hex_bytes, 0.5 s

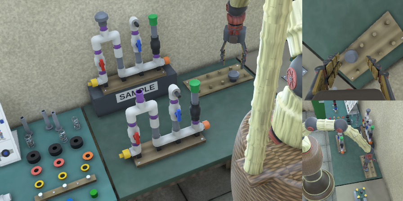R 293 963 1358, 0 100 -1, -95 0 31, 74. Base. Camera 1087, -6 65 76, 100 9 0

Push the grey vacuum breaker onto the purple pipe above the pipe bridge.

7767B395C800800800715800800800
